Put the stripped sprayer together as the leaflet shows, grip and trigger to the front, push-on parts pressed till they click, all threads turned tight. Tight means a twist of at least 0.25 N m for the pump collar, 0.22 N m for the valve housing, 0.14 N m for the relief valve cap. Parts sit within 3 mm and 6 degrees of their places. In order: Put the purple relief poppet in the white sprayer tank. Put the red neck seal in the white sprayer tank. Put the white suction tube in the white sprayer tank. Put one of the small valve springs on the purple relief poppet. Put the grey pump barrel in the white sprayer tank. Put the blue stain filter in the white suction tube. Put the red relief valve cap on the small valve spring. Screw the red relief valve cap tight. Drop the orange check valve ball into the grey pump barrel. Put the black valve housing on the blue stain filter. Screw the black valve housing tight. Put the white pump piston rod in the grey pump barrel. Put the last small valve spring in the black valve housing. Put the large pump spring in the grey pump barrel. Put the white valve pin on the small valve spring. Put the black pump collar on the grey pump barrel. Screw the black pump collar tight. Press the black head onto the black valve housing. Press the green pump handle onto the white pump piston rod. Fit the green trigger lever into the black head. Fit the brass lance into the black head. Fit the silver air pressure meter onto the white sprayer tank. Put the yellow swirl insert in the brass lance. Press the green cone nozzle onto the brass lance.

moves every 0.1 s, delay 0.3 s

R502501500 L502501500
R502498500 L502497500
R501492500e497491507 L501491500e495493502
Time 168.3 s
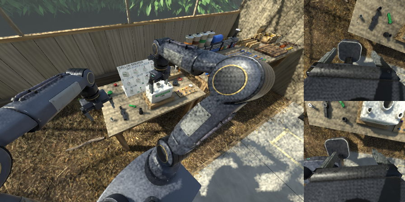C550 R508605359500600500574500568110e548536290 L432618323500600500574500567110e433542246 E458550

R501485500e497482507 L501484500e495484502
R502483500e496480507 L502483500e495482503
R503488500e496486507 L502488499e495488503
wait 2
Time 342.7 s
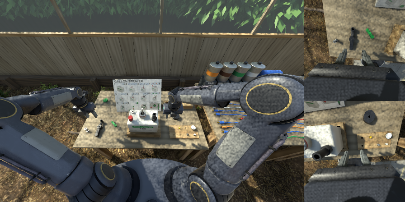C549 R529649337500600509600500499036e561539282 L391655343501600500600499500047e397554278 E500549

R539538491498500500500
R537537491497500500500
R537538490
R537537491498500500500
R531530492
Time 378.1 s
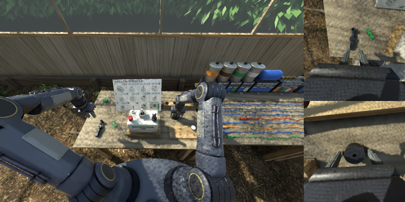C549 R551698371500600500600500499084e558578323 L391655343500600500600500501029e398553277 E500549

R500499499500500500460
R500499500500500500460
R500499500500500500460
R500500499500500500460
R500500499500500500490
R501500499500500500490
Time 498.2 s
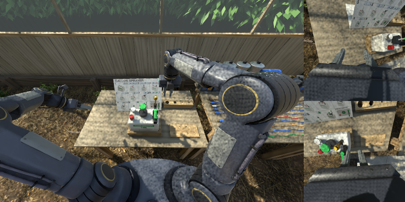C549 R522611353499600500600501499024e549538281 L391633348546580538588462473060e402547269 E500549

R553498491 L496450501526511473500
R552498491 L497469499517507483500
R551498492 L499489499507502493500
R553498491 L502497499
R553498491
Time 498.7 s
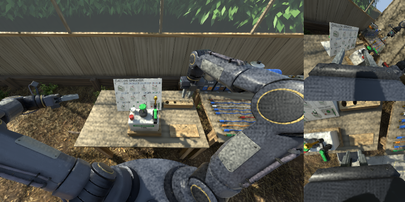C549 R550610349499600500600501499024e562536273 L388606350582523552556449434060e389558269 E500549

R551498492500499499500
R548498492
R530499494
R512499497
hold
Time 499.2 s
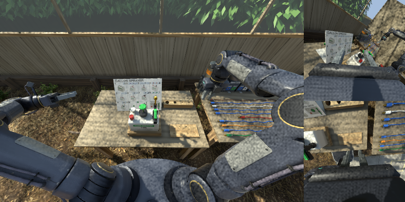C549 R577610345500600500600500500024e569537269 L388603350584514552551450430060e387560270 E500549

hold
hold
R501500499
hold
L502498499
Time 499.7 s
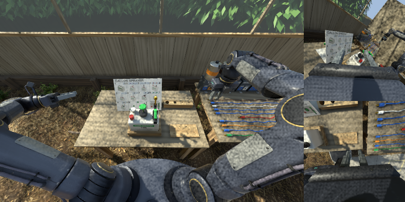C549 R584609344500600500600500500024e570537268 L388603350584514552551450430060e387560270 E500549

hold
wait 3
B498502495
B495506487
B492511477
B489516469
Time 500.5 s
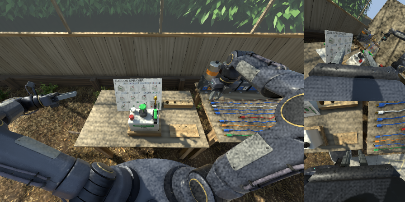C549 R584609344500600500600500500024e570537268 L388603350584514552551450430060e388559270 E500549

B486520460
B483524451
B480528443
B478531437
B475534430
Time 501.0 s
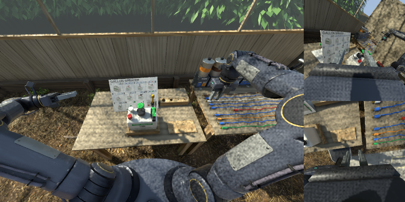C549 R584609344500600500600500500024e570537268 L388603350584514552551450430060e387559269 E500549

B473536425
B473539422
B473541419
B474542418
B474541418
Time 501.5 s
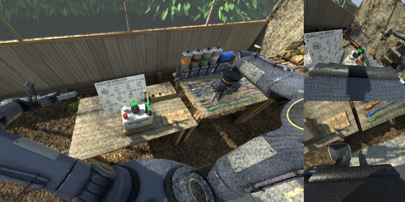C549 R587609341500600500600500500024e573537264 L390603348584514552551450430060e391557266 E500549

B473541418
B473541418
B474540421
B475538425
B476535429
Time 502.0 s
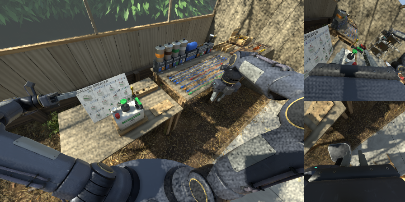C549 R586609342500600500600500500024e572537265 L390603348584514552551450430060e390558267 E500549

B478532435
B480528442
B483524450
B485522456
B488517466
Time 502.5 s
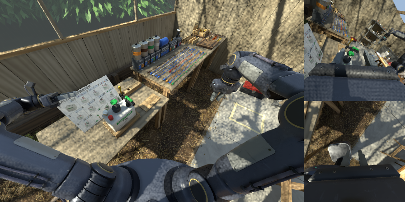C549 R586609342500600500600500500024e573537265 L390603349584514552551450430060e391558267 E500549

B490512476
B494507485
hold
hold
hold
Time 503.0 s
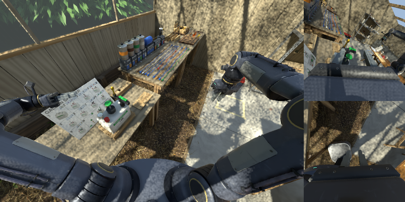C549 R587609342500600500600500500024e573537264 L391603348584514552551450430060e392557266 E500549

hold
hold
hold
hold
L499501497500499500500
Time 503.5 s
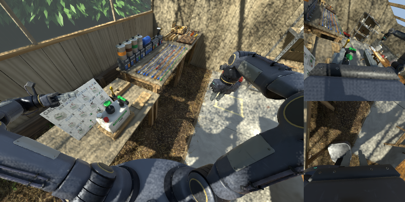C549 R586609343500600500600500500024e572537266 L390603349584514552551450430060e390558267 E500549

L485510489500496500500
L469520481500492500500
L460525476500490500500
L461524476500490500500
L461525477500490500500
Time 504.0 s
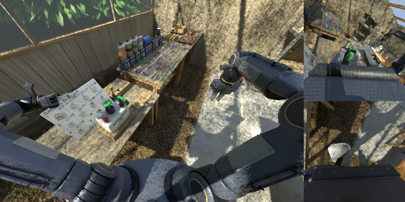C549 R586609342500600500600500500024e572537265 L387605347583514554553450431060e390558266 E500549

L460525477500489501500
L461525477500490501500
L460525476500490500500
L460526476500490500500
L462526477500490500500
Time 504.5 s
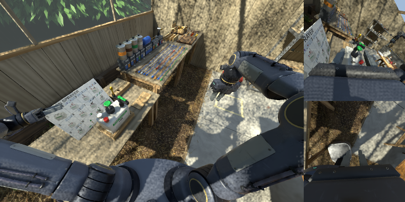C549 R586609342500600500600500500024e573537265 L366618335572515568565450442060e382566262 E500549

L465531479500490500500
L468537481500490500500
L478543487500493500500
L488548492
L495550496
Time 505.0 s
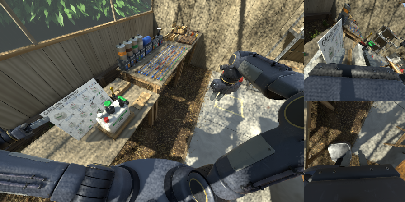C549 R586609343500600500600500500024e573537266 L344633324558515580574450455060e373579257 E500549

L498551496500499501500
L500544497
L500532498
L501517499
L502507499
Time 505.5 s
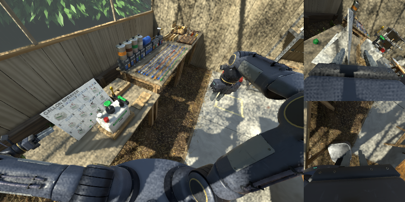C549 R586609343500600500600500500024e573537266 L337658320553515583577450460060e366599256 E500549

L502501499
hold
hold
hold
hold
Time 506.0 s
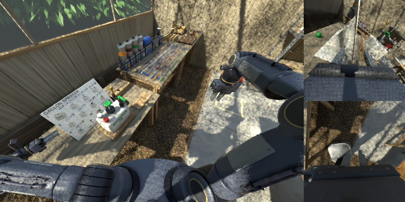C549 R586609343500600500600500500024e573537266 L337668319553515584577450460060e365607256 E500549

L508500506
L513502513500500499500
L515502516
L513502515
L512502515
L511502514
L507501508
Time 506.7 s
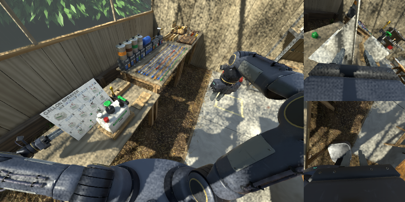C549 R586609343500600500600500500024e573537265 L341669325553514584577450460060e365605258 E500549

L504500502
hold
L501499499500500500460
L501499499500500500460
L502500499500500500460
L502500499
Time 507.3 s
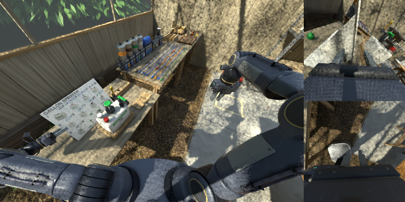C549 R586609343500600500600500500024e573537265 L344669330553514584577450460060e366604261 E500549

hold
L501499499500500501460
L501499499500500501470
L502499499500500500500
hold
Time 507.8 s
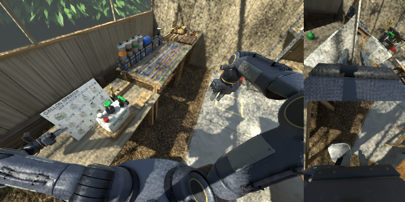C549 R586609343500600500600500500024e573537265 L344669330553515584577450460030e366604261 E500549

hold
hold
hold
hold
hold
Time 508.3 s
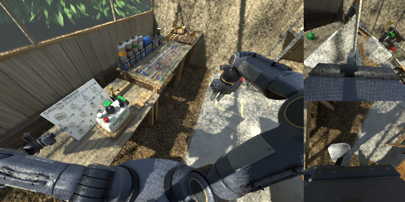C549 R586609343500600500600500500024e573537265 L344669330553515584577450460003e366604261 E500549

L501491499e501501507
L501481499e502493506
L501468499
L502462499
L502459499
L501459499
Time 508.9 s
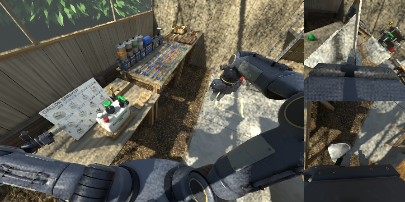C549 R586609343500600500600500500024e573537265 L344665330553517583577449461003e367600262 E500549

L501460499
L501463499
L502476499
hold
hold
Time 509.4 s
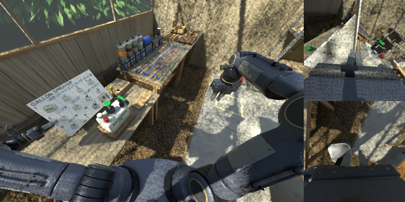C549 R586609343500600500600500500024e573537265 L344644330553517583577450461003e371585260 E500549

L501499499
L502498499503500499500
B500500502
B500499506
B500498511
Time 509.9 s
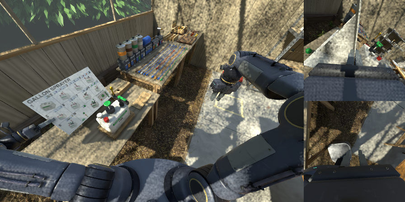C549 R586609343500600500600500500024e573537265 L344641330553516583577450461003e373581259 E500549

B500497515
B500496520
B500496523
B499495527
B499495532
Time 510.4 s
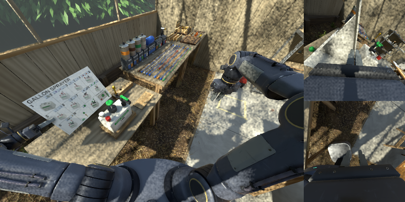C549 R587609342500600500600500500024e574537264 L345641329553516583577450461003e373581259 E500549

B499494536
B499493541
R501501499 B500492545
L503497497503500499500 B501491549
B500491552
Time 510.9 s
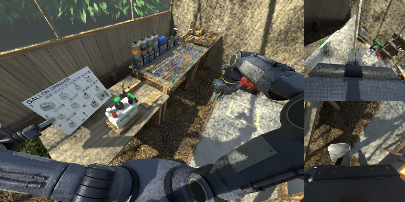C549 R587609342500600500600500500024e574537263 L345641329553516583577450461003e374581260 E500549

B499490555
L498502501501500499500 B500489560
B501489562
B501489565
B501488568
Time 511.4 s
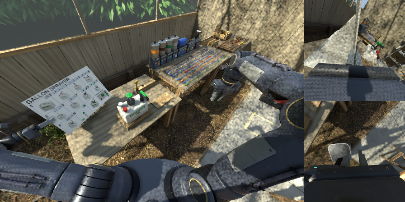C549 R586609342500600500600500500024e573537263 L344640329553515584577450460003e372582262 E500549

B501486573
B501486573
B501486577
B501486578
B500486580
